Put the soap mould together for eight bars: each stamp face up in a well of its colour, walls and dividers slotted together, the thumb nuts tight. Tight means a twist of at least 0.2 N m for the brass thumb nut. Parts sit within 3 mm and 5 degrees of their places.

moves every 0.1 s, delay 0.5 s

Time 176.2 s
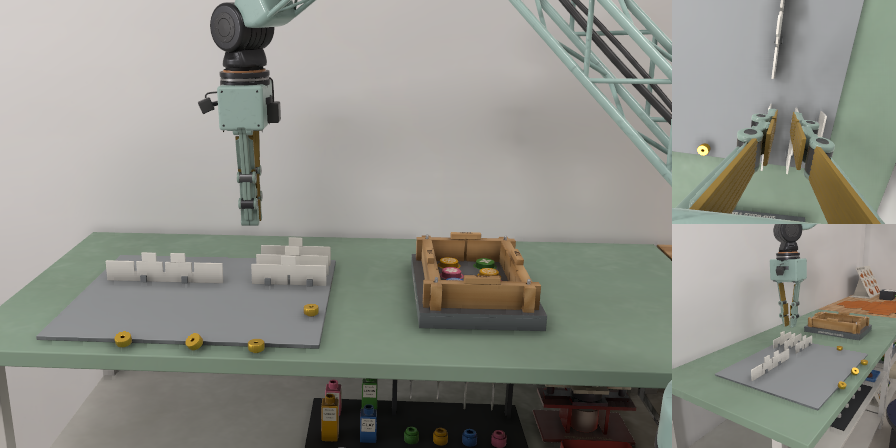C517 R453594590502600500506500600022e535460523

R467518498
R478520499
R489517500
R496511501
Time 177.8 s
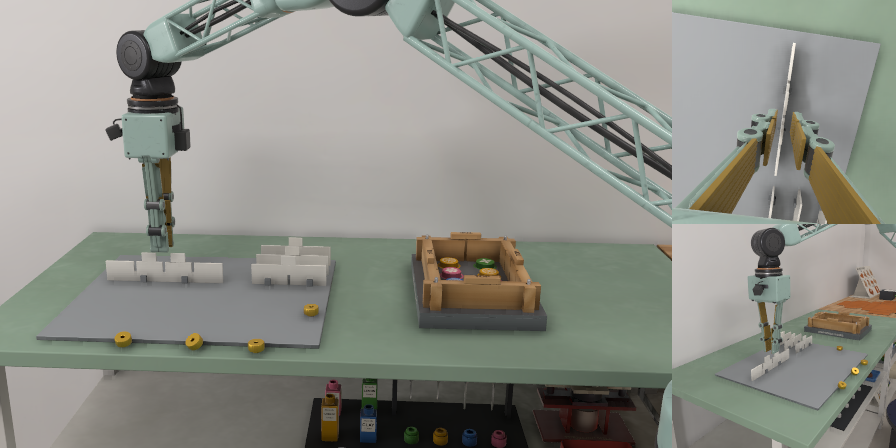C517 R414606586500600500507501600022e509489525

R500503500
hold
hold
R500500500500500500478
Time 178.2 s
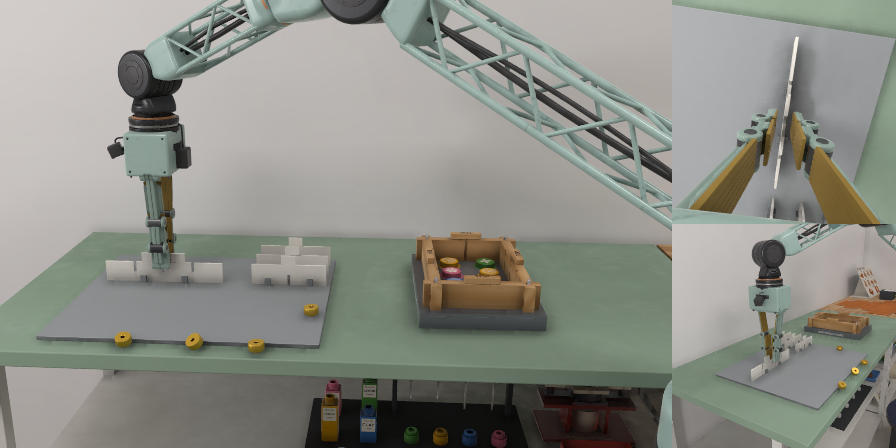C517 R414615585500600499507501600022e508491526

hold
hold
hold
hold
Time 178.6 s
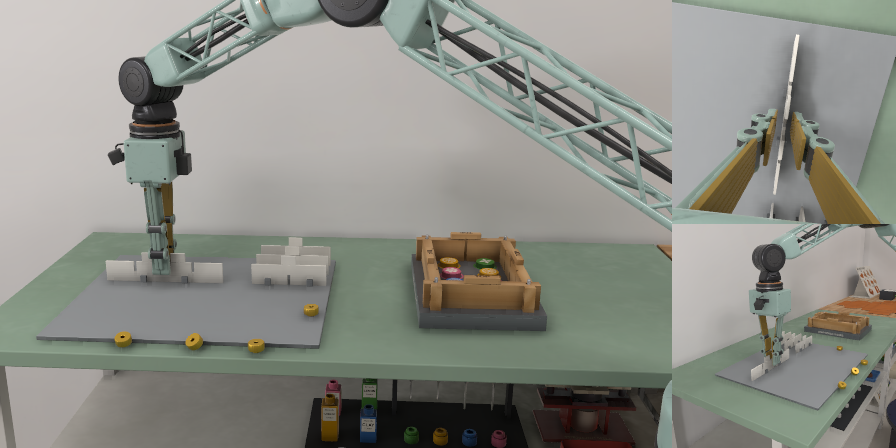C517 R414617585500600499507501600022e507492526

hold
hold
hold
R500494500
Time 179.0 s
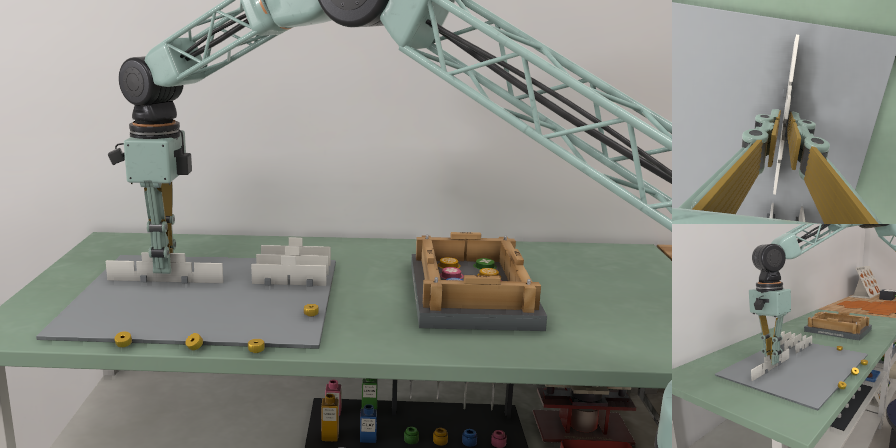C517 R414617585500600499507501600006e507492526

R500488500
R500477500
R501469500
R506460499500499500500
R513458499500497499500
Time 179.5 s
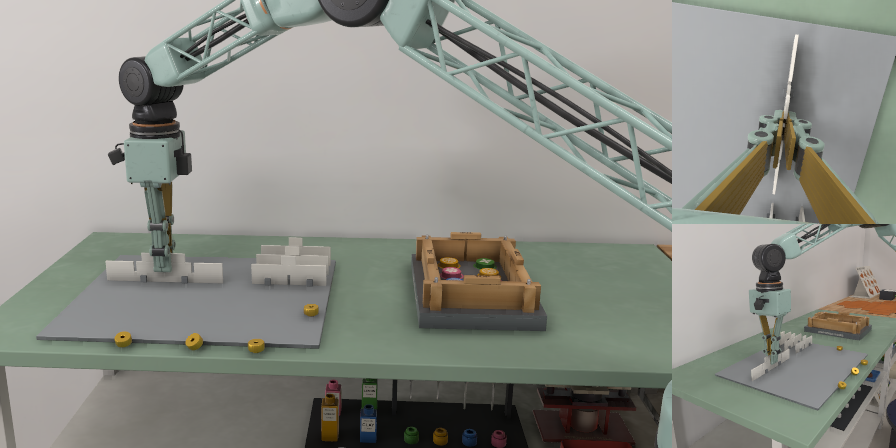C517 R414617585500600500507500600003e507492526

R527463497499493499500
R540472496499489499500
R549482495499485499500
R552489494499483499500
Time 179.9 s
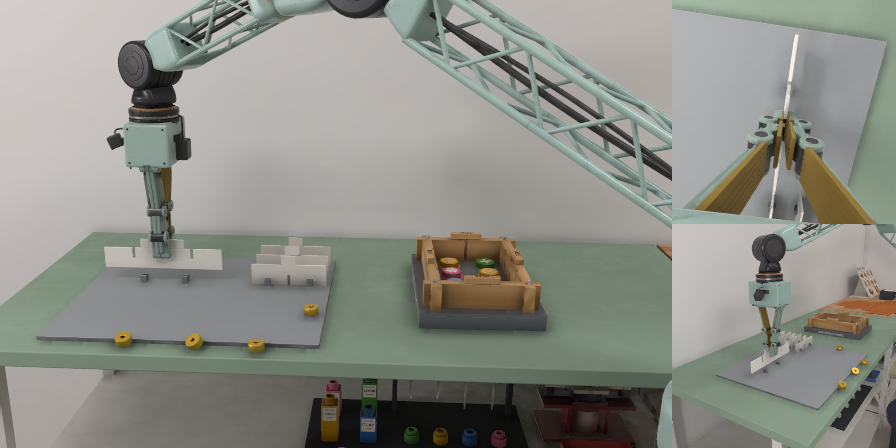C517 R414608585499600500507500600003e509488525

R553496495499482498500
R554498495499481498500
R553499495499481498500
R553499495499482498500
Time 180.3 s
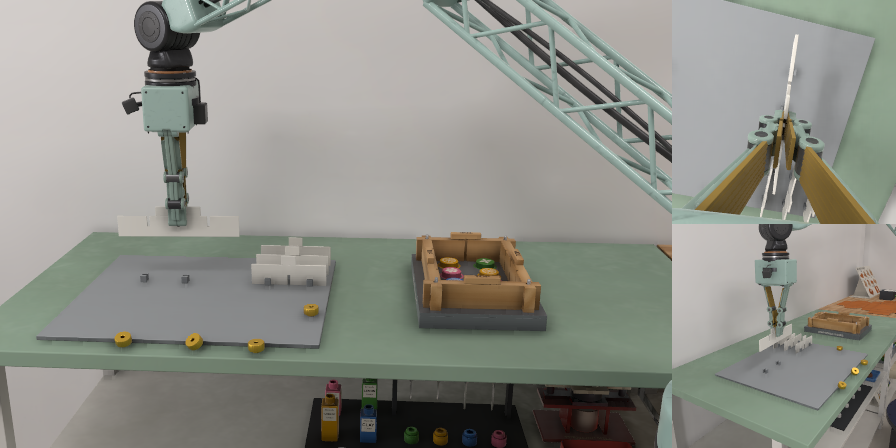C517 R425592584499600500497500600003e520473521

R553499495499482498500
R553500495500482498500
R553500495500482498500
R553500495500482497500
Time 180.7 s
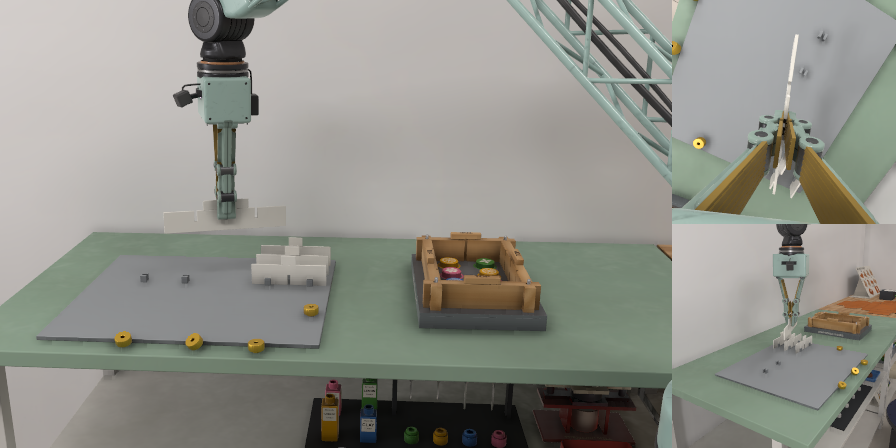C517 R448590582498600500469499595003e536456518

R553499495499481497500
R553499494499481498500
R553500495499482498500
R553500495500482498500
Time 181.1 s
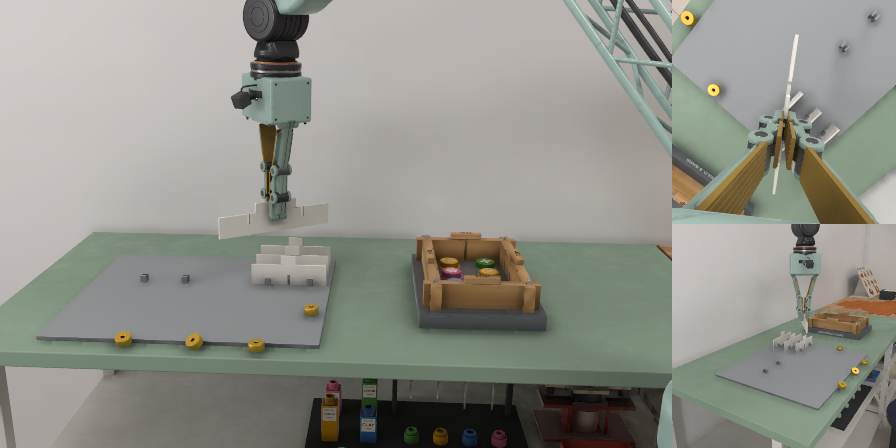C517 R471589580498600500444499583003e550444514

R553500495500482498500
R553499495500482498500
R552499495499482497500
R553500495499482497500
